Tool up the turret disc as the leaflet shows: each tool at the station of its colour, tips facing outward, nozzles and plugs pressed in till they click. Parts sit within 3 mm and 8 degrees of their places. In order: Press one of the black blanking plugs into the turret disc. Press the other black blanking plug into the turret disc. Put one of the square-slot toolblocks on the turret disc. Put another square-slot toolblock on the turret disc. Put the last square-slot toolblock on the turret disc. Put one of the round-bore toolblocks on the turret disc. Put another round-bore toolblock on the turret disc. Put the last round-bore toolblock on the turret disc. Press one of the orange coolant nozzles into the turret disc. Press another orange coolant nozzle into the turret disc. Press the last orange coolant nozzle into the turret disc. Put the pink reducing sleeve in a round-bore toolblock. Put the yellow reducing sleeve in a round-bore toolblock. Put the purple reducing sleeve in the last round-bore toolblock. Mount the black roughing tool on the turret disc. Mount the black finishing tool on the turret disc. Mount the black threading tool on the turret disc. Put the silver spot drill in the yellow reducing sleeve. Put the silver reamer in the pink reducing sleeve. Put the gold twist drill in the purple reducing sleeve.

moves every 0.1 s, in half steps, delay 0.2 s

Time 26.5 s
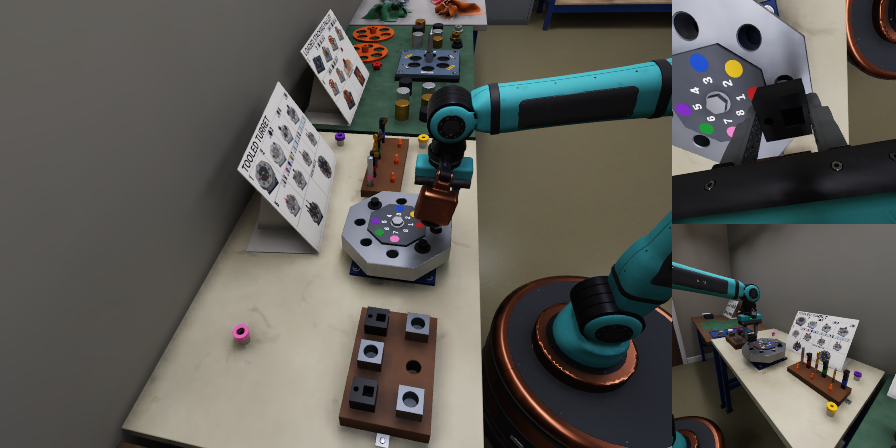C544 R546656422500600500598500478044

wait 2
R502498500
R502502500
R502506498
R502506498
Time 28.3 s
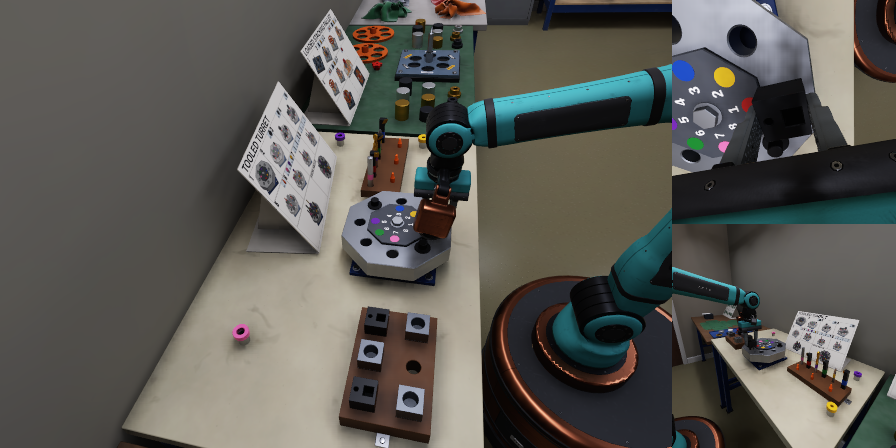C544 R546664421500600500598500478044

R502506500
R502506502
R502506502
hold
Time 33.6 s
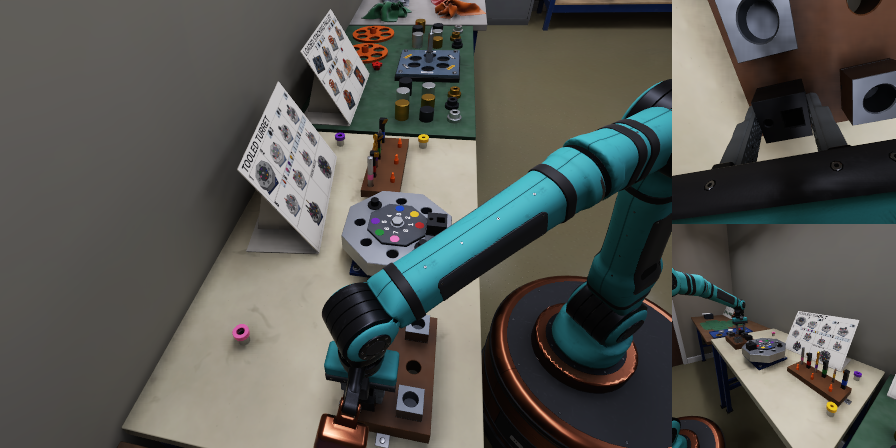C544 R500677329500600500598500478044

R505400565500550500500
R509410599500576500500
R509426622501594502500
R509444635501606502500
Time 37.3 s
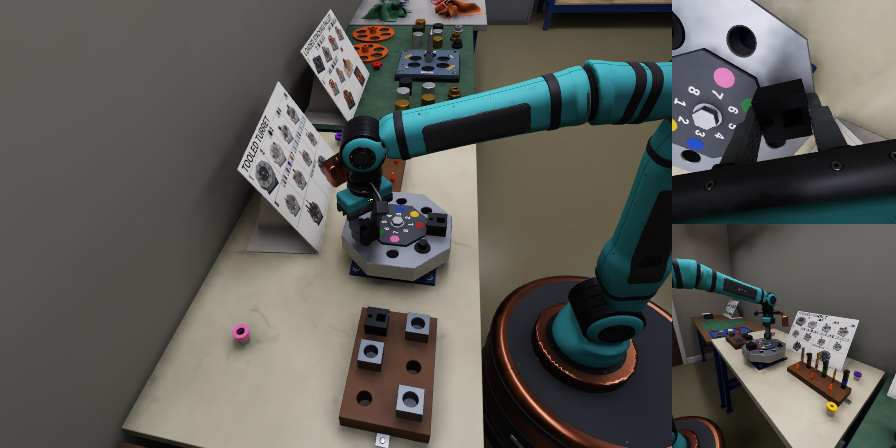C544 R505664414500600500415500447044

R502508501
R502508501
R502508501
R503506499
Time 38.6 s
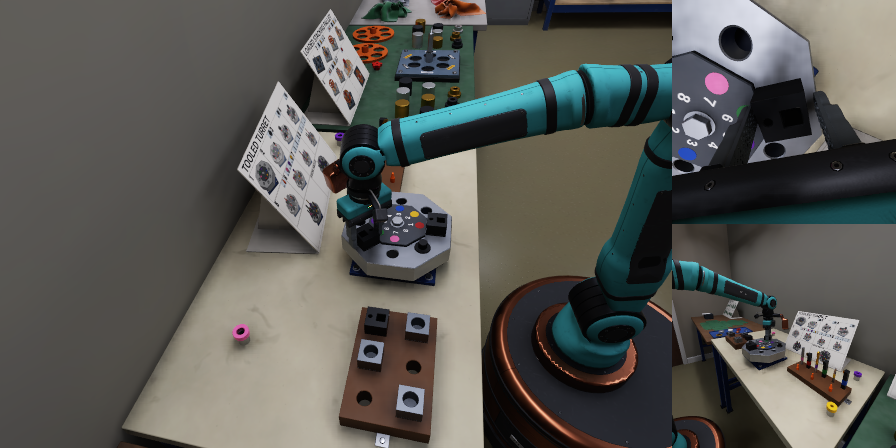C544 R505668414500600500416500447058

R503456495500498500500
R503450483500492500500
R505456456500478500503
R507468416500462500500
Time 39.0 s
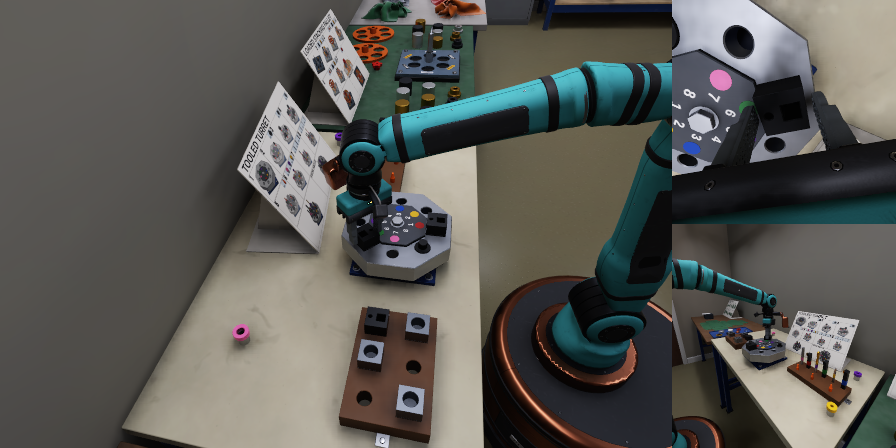C544 R505664414500600500416500446055

R508484381500446500500
R510498357500434500500
R511512350500430500500
R511524349500430500500
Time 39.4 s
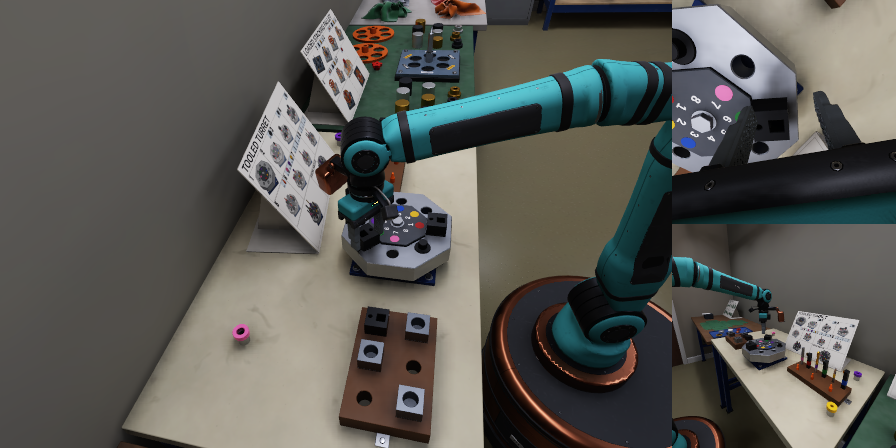C544 R505658402500600500428500431058

R510538364497438499500
R509548389497448499500
R506550424497464499500
R504544459498480501500
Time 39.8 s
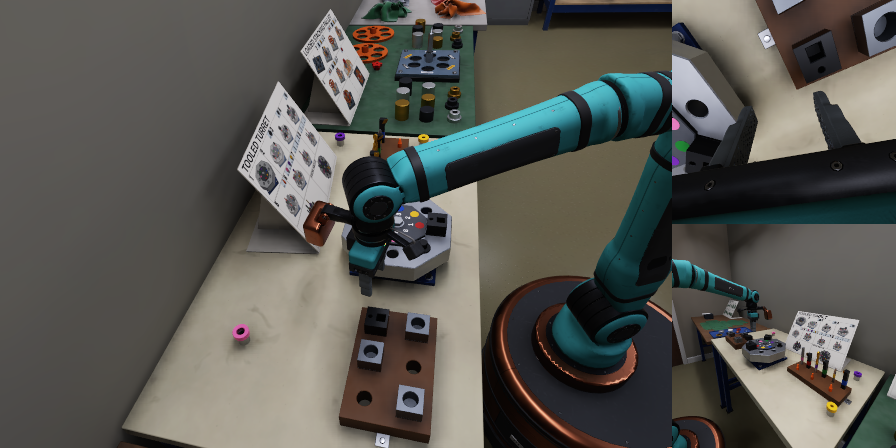C544 R507662376500600501462501407058

R502532485
hold
hold
hold
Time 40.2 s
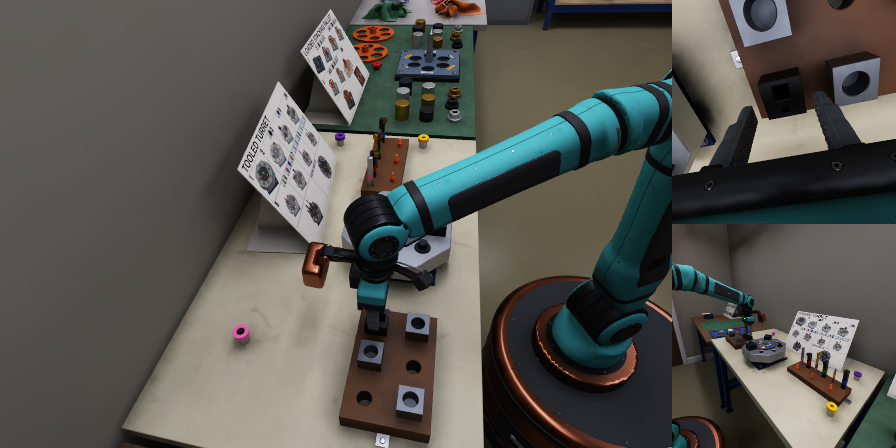C544 R507670366500600501478501402058

hold
R504510501
R505524503
R505536503
R503538503
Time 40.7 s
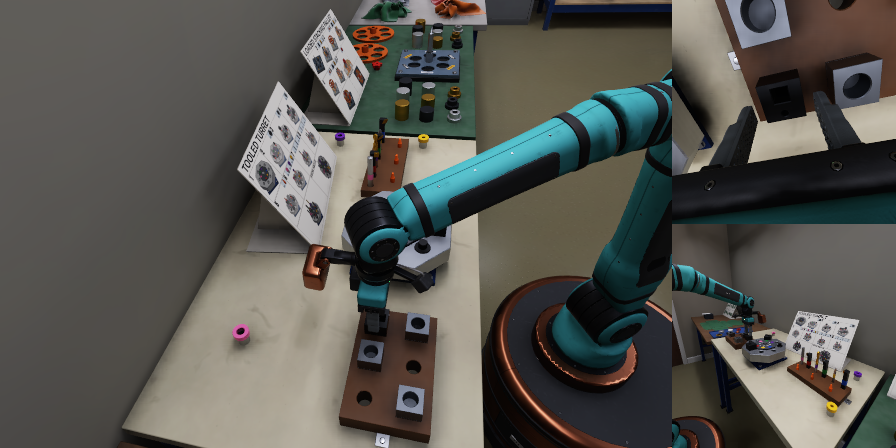C544 R507672366500600500478500402058

R502528502
R502518502500500500474
hold
hold
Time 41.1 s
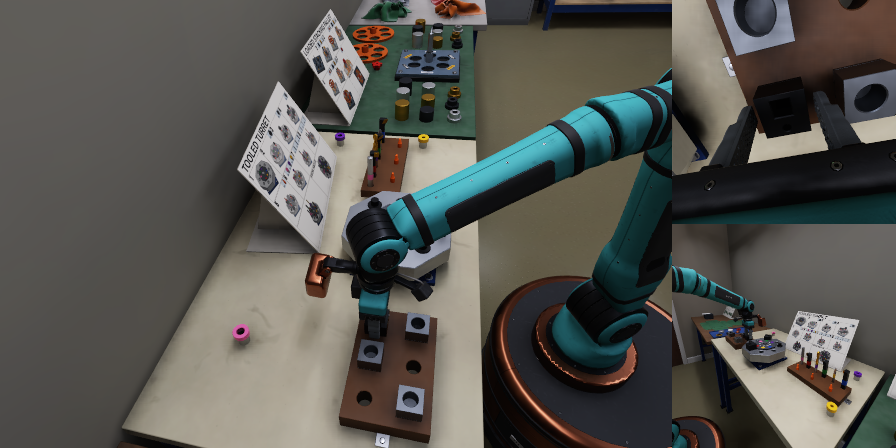C544 R508678366500600500478500402058

hold
R502498502
R502482502
R502464502
R503436503
R504416509500494502500
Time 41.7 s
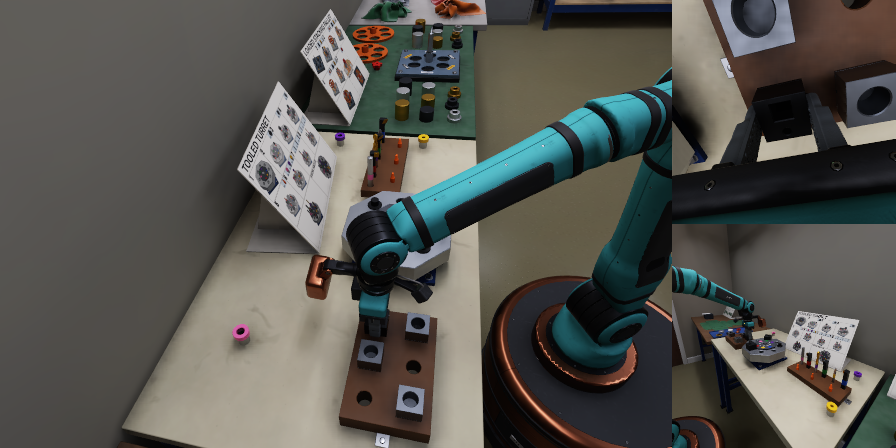C544 R508679366500600500478500402044

R513404538500480502500
R522406575500460500500
R530414610500442500500
R535430631500430500500
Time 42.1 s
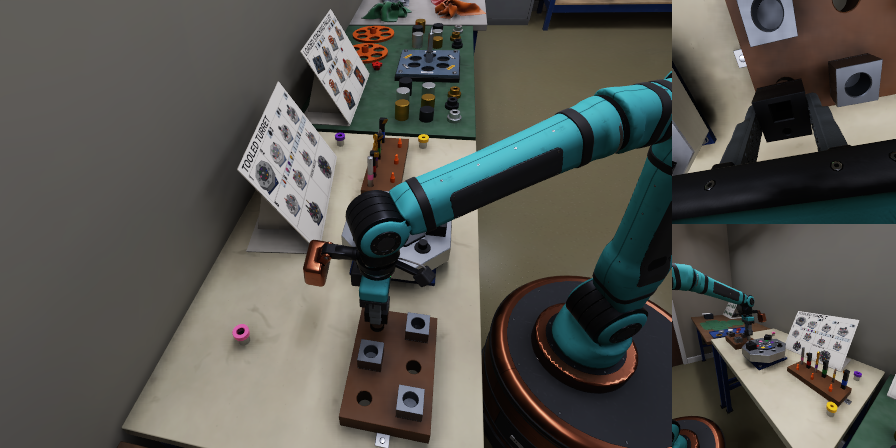C544 R509665369500600501485501401044

R536442643500422500500
R540452650500420500500
R540460654500418500500
R542466655500416500500
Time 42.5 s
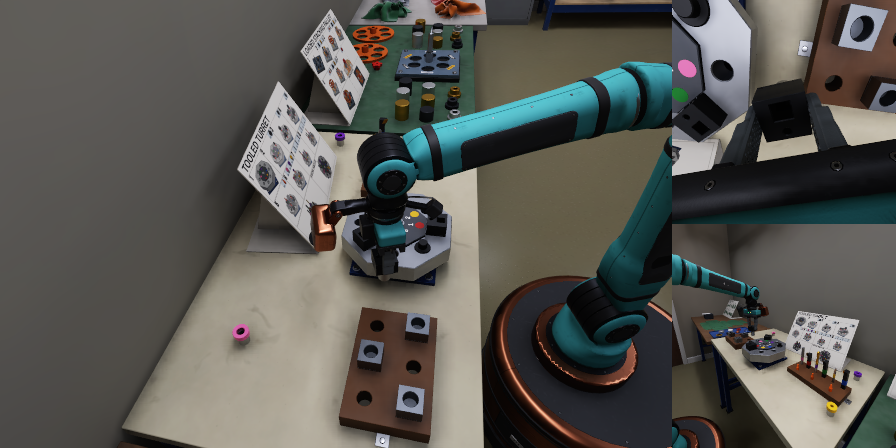C544 R514654389500600500522500402044

R542474656503416499500
R541482656503416499500
R541492652501418499500
R539504646500420500500
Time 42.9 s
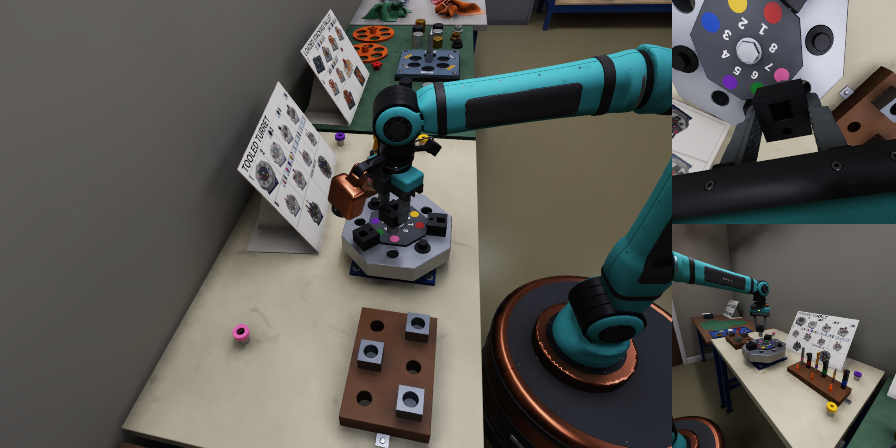C544 R521649416500600499567500426044

R533522622502434499500
R525536595502448499500
R515540556502470499500
R508536527
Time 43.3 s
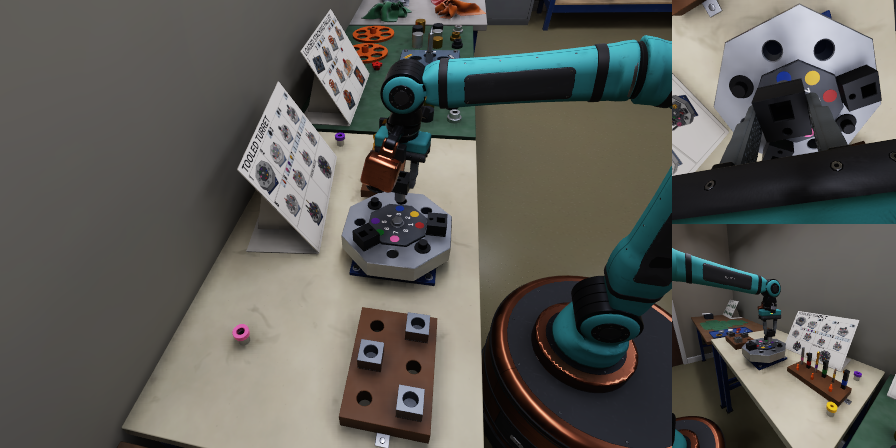C544 R527650441499600499594500465044

R504522507500496500500
hold
hold
hold
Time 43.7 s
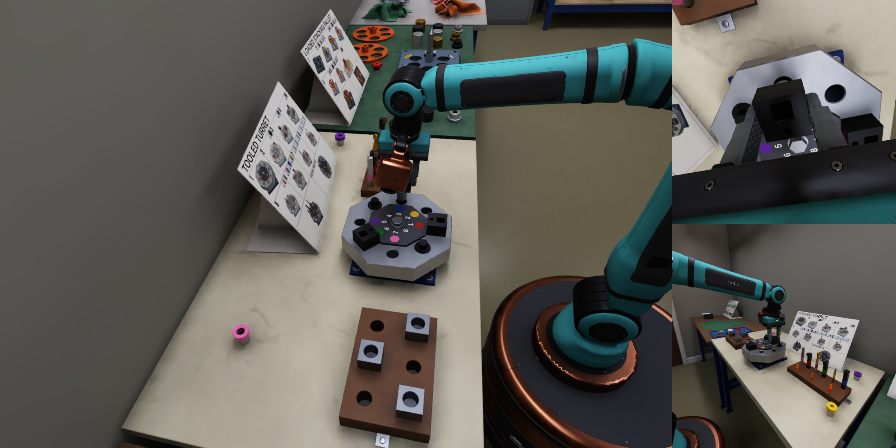C544 R529657449500600500597500478044

hold
hold
hold
R503494497
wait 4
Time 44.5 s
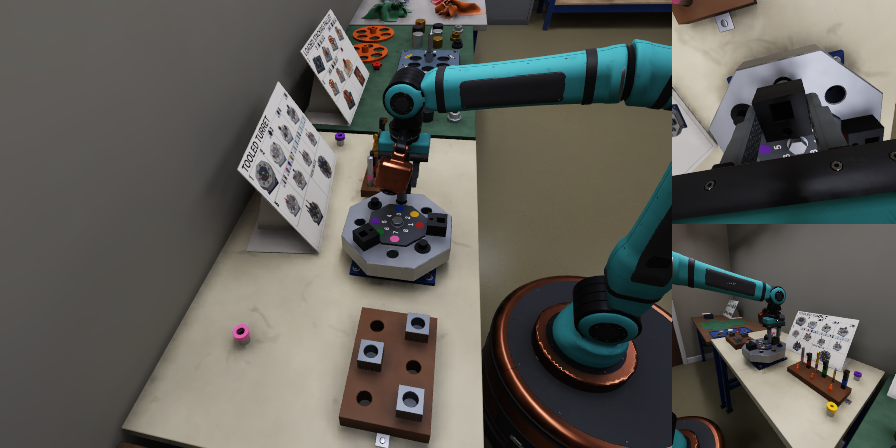C544 R529657448500600500598500478044

R500498500
R500502500
R500506500
R502508500
R502508500
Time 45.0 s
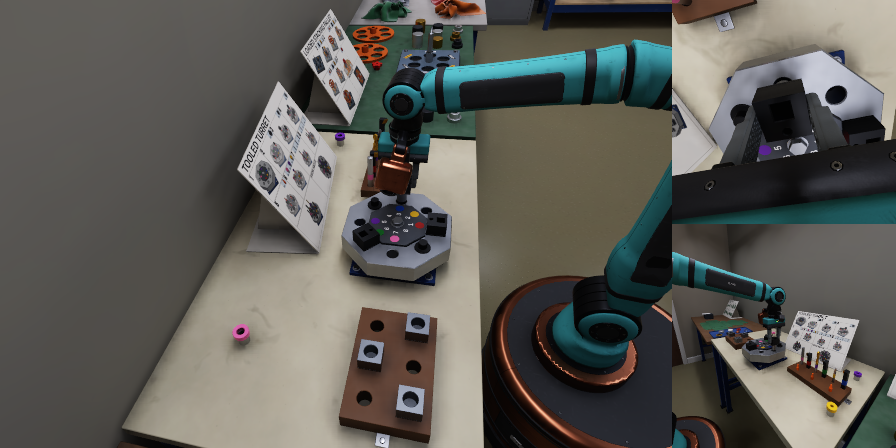C544 R529658448500600500598500478044

R502508500
R502506500
R502508500
R502508500
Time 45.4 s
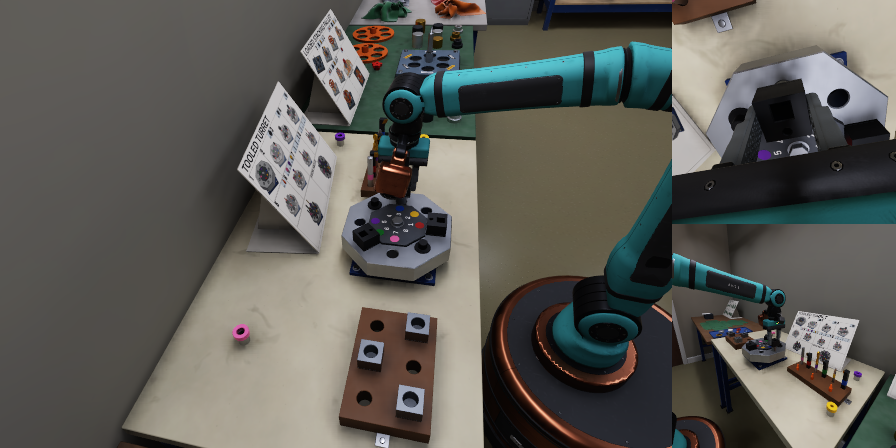C544 R529660448500600500598500478044

R502508498
R502508498
R502508500
R502508500
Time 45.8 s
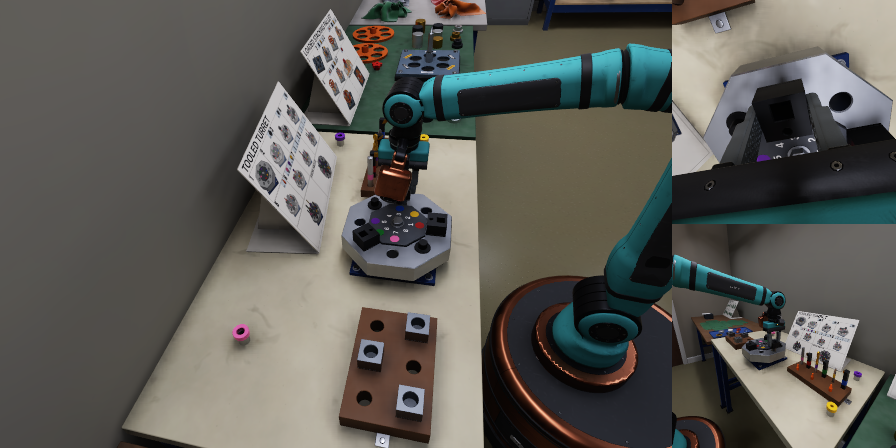C544 R529662448500600500598500478044

R502508500
R502508500
R502506500
R502506500
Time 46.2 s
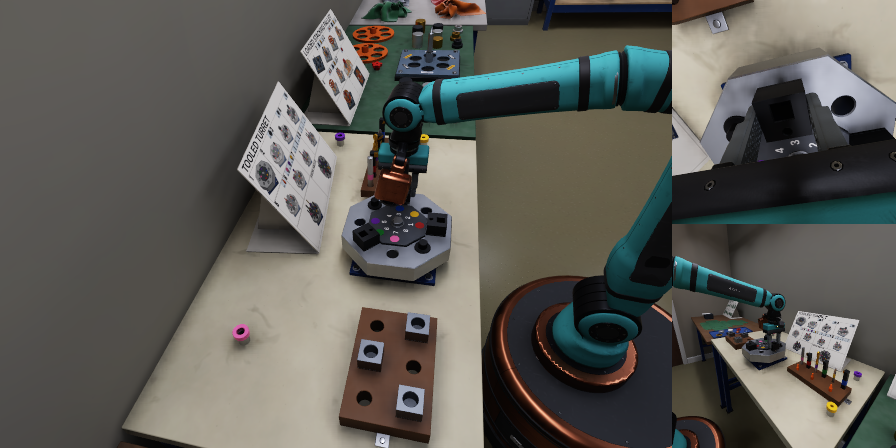C544 R529665448500600500598500478044

R502508500
R502506500
hold
hold
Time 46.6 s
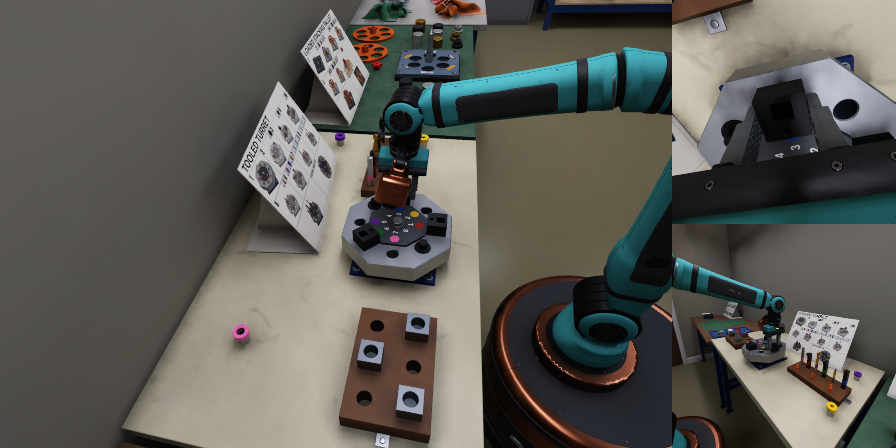C544 R529667448500600500598500478044

hold
R502498500502500500514
R502498500502500500511
hold
hold
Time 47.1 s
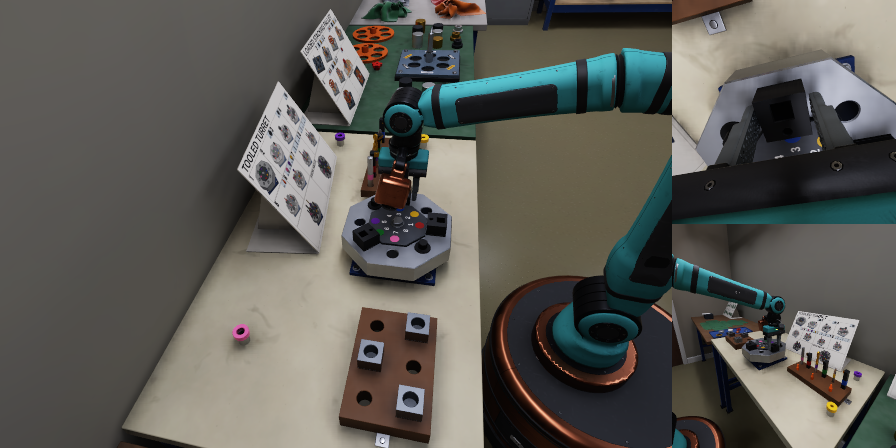C544 R529668448500600500598500478058

R502490498
R502474498
R500458490
R501450477
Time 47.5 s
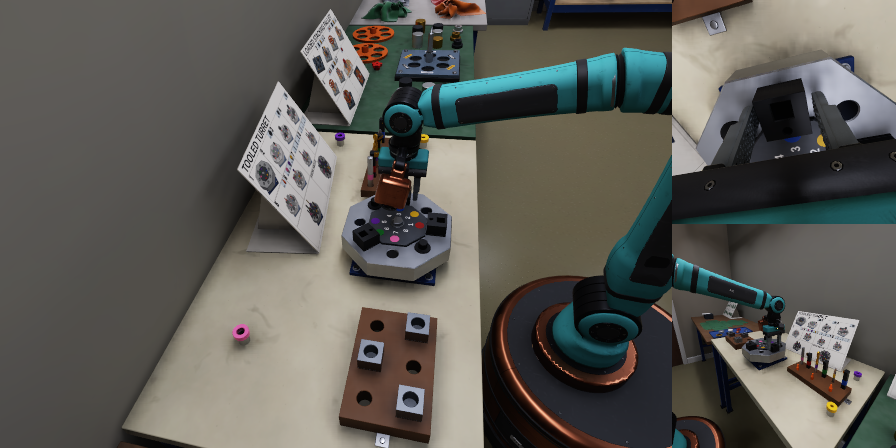C544 R529667448500600501598500478055

R498454445500500500503
R495466405
R491478369
R488488349
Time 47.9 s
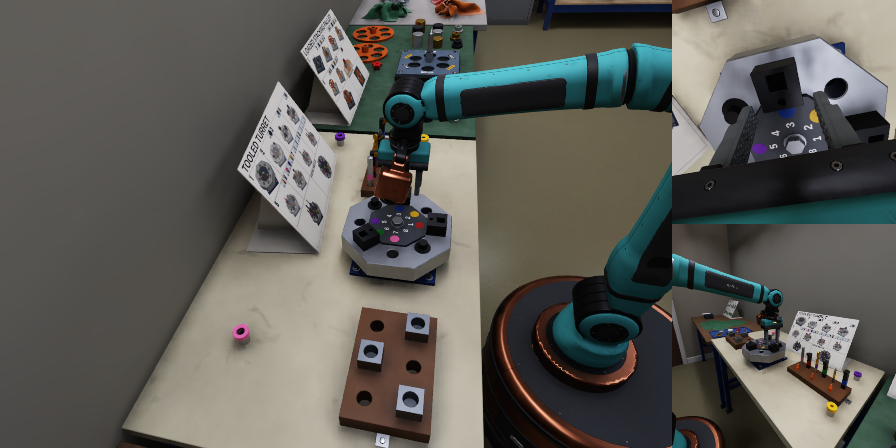C544 R528659443500600501598500478058

R489494343
R491500340
R491504340
R491506340
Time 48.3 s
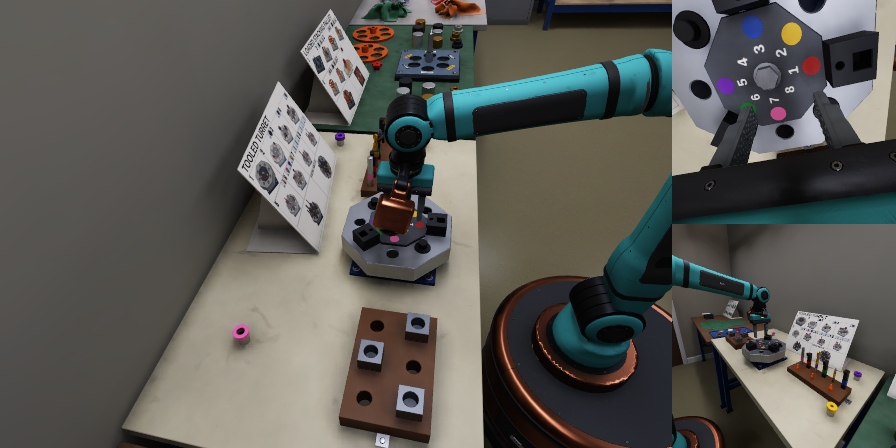C544 R526657417500600501598500478058

R489508341
R489510341
R489514341
R488516339
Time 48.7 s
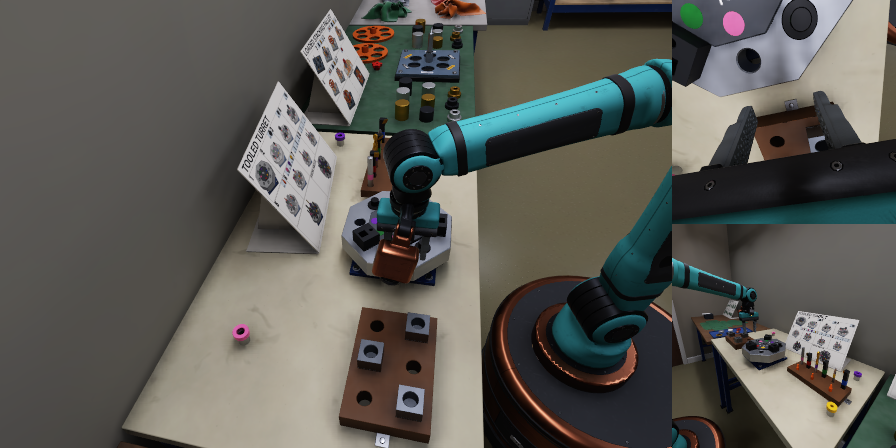C544 R524659389500600502598500478058

R489516341
R489518341
R489520343
R490524344
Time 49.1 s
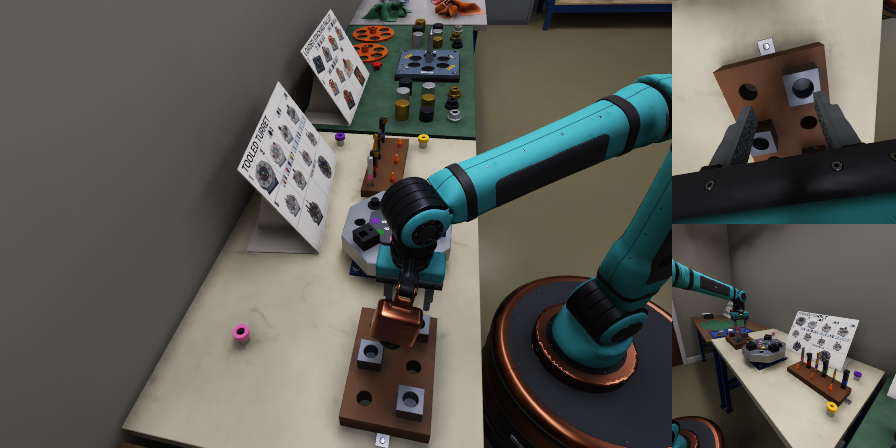C544 R522661361500600502598500478058

R492528356
R493530377
R494530409
R496528448
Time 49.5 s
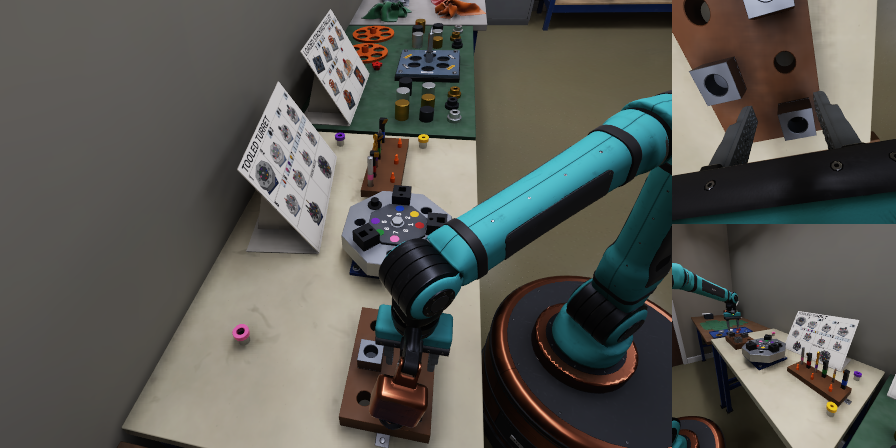C544 R520666334500600501598500478058

R499522478
R501512494
hold
R502500500
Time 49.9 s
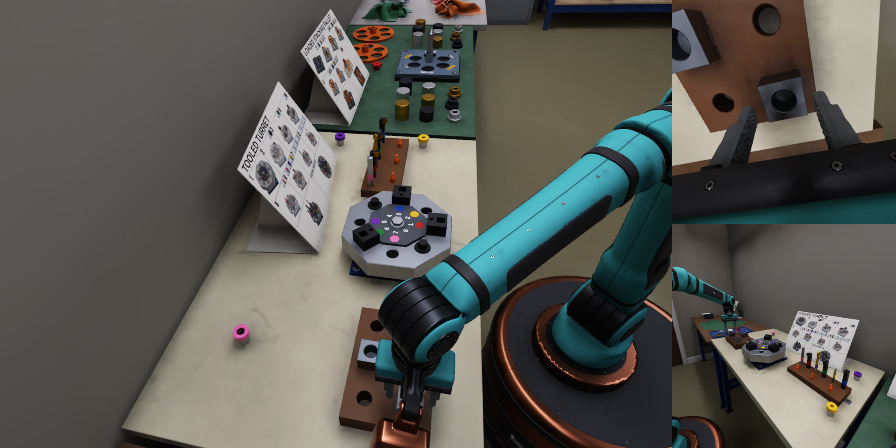C544 R519671325500600501598500478058

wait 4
R501496504
hold
hold
hold
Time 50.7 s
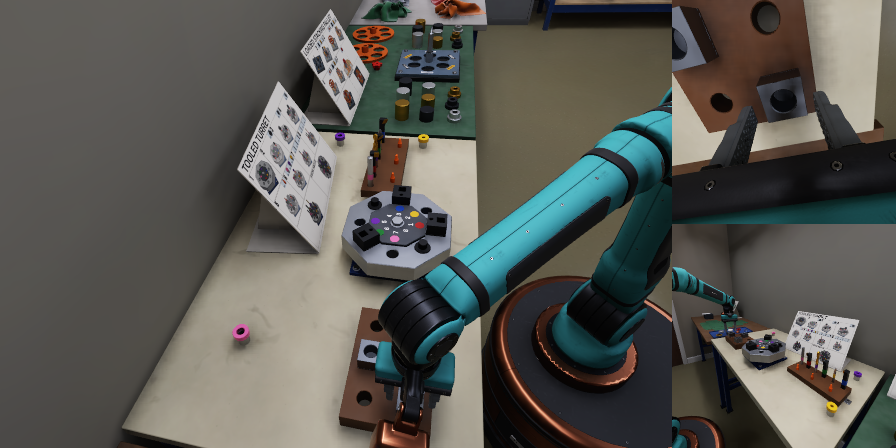C544 R519672324500600501598500478058

R503510503
R505522505
R505534505
R503536503
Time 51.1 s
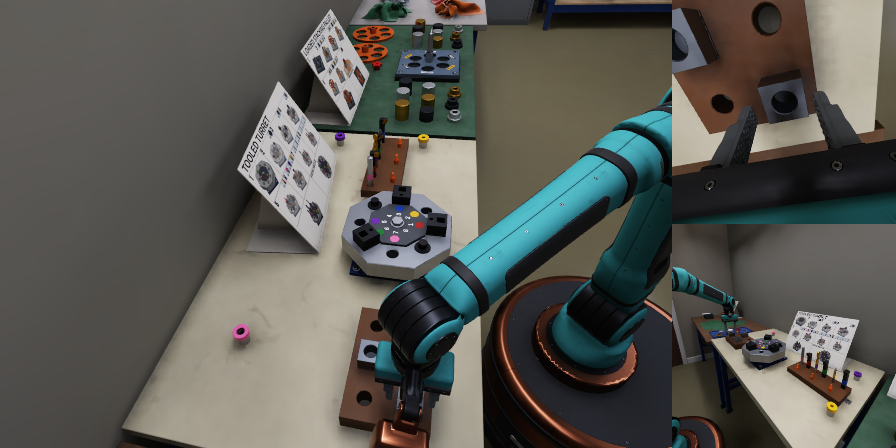C544 R519672325500600500598500478058

R502528502
R502518502498500500474
R502506502
hold
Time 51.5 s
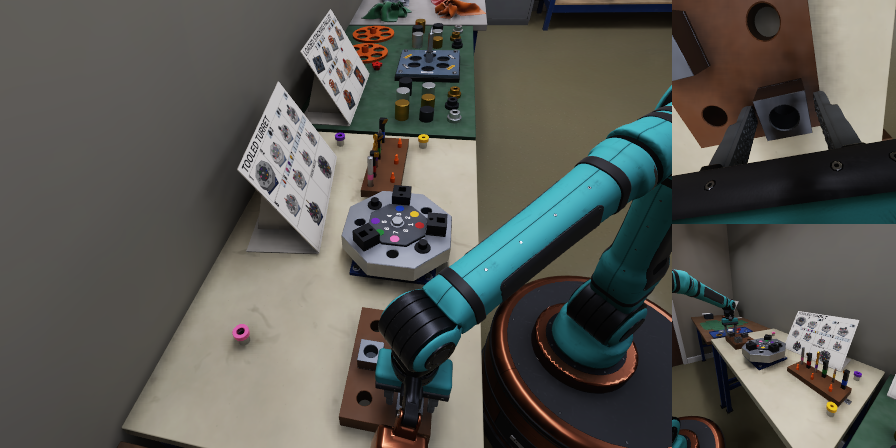C544 R519679325500600501598500478058

hold
R502496502
R502482502
R502462502
R501440504500500502500
R500428510
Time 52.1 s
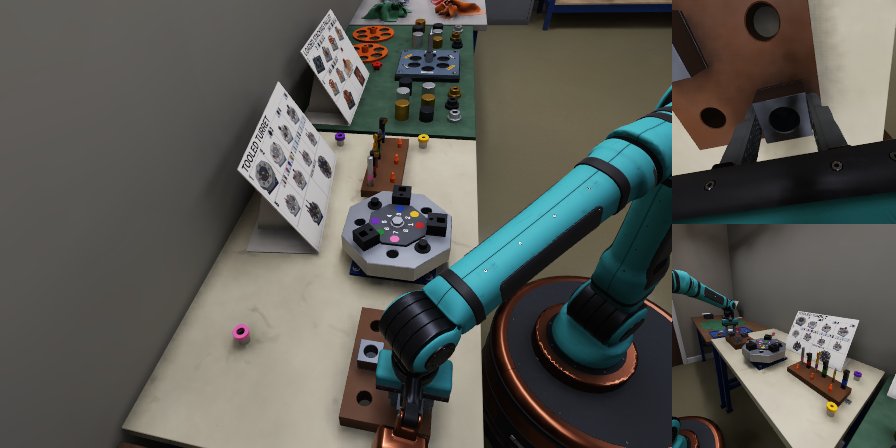C544 R519679325500600500598500478044

R496424538
R490430572
R484436610
R481442633
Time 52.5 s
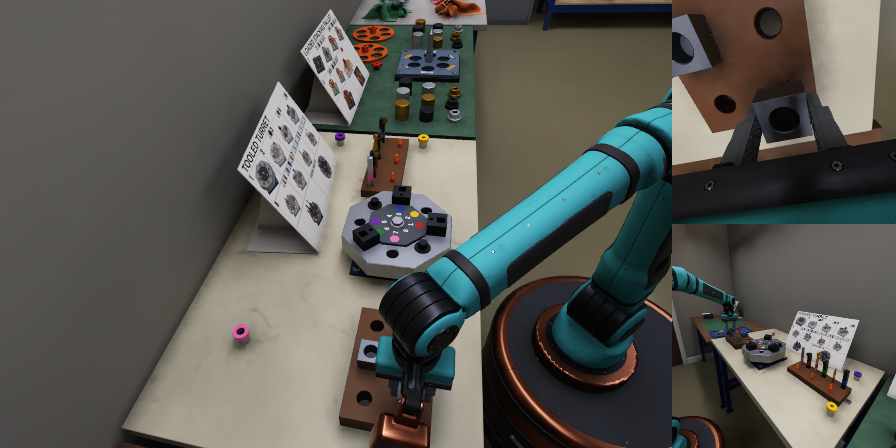C544 R519669327500600500598500478044

R478446648
R478450655
R476454655
R476456657
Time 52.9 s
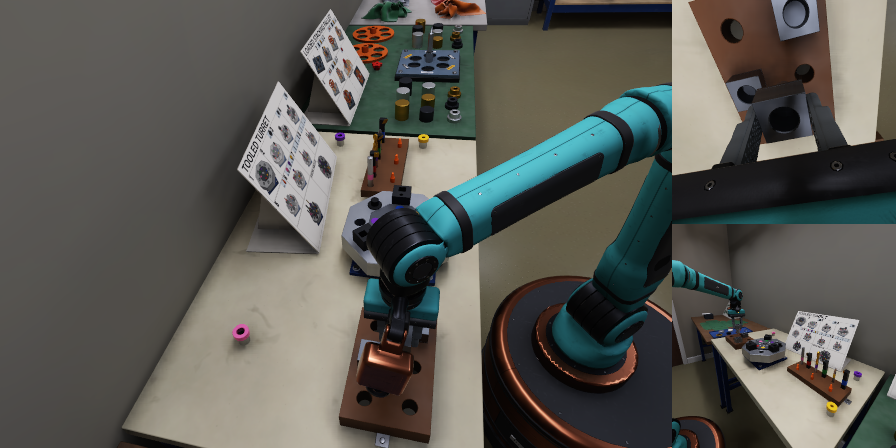C544 R515659348500600500598500478044

R476458657
R476462657
R477468659
R477472659
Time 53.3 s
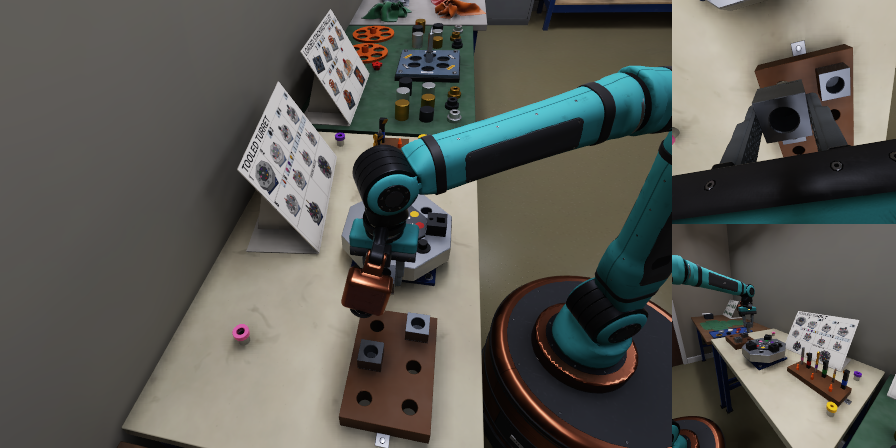C544 R511652375500600500598500478044

R477476659
R477482659
R477492653
R478506640
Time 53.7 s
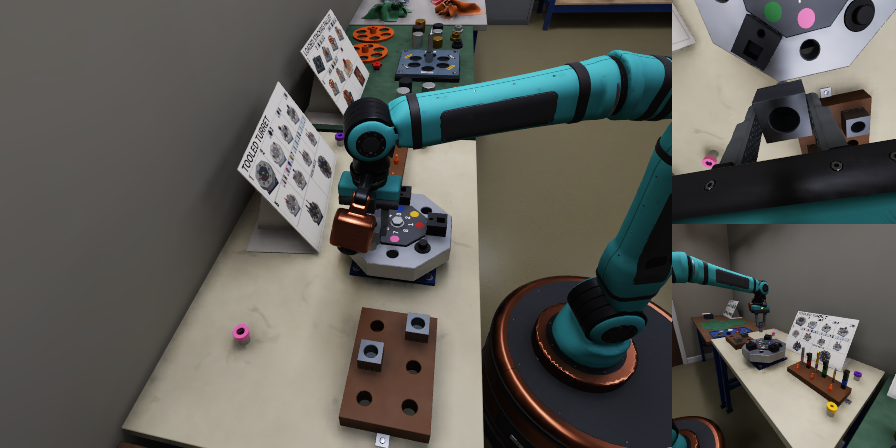C544 R506647403500600500598500478044

R485528604
R490546566
R496548530
R500540510
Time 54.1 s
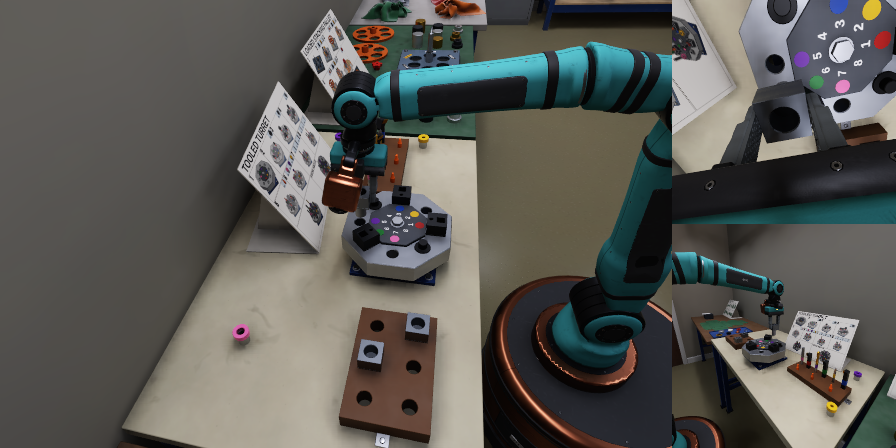C544 R502648428500600500597500478044

R500524502
hold
hold
hold
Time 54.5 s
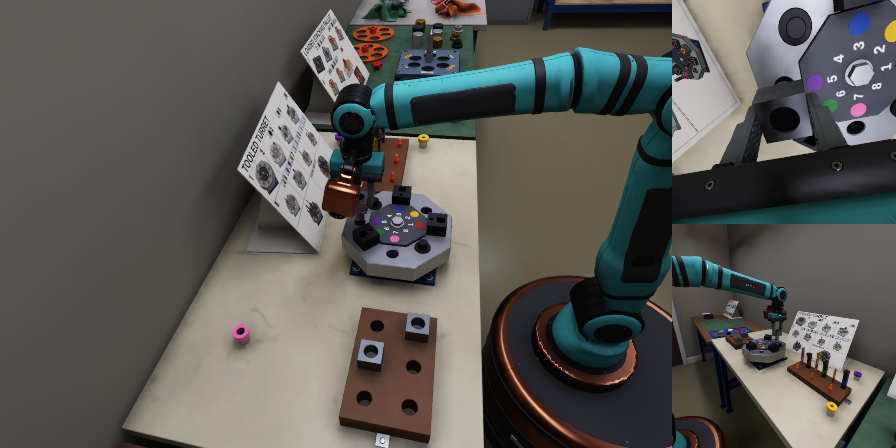C544 R502656432500600500598501478044

hold
hold
hold
R502494498
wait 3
R504496499
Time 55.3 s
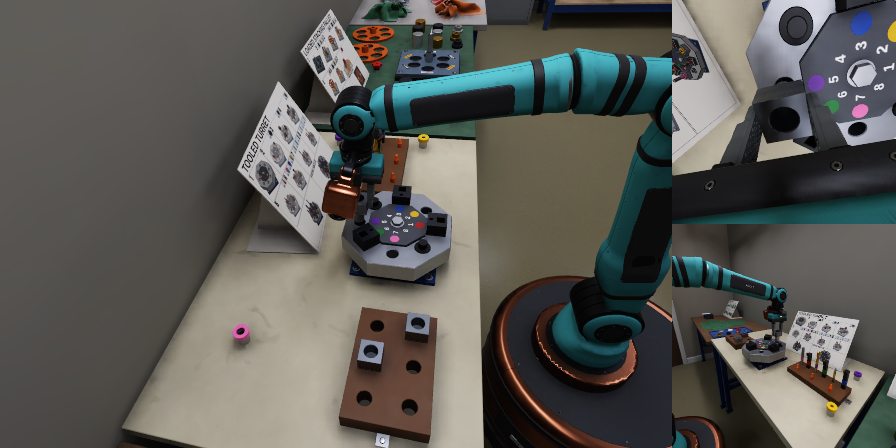C544 R502657431500600500598501478044

R504500499
R504504501
R504506501
R502508502
R502508500
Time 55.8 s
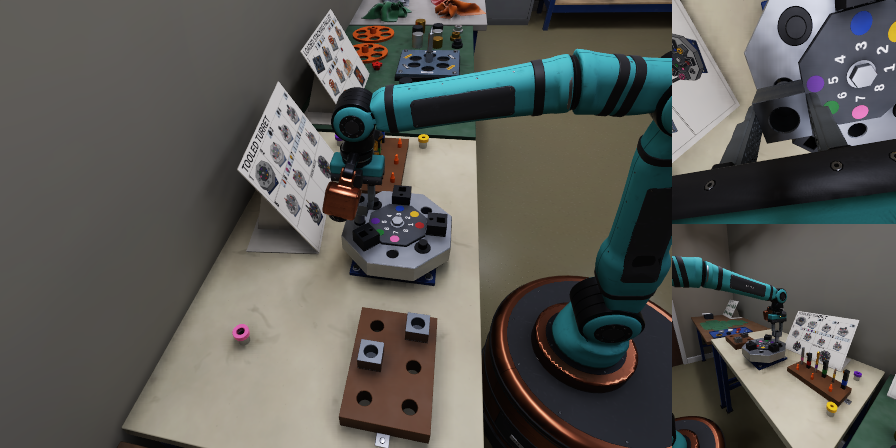C544 R502658431500600500598501478044

R502508500
R502508500
R502508500
R502508500
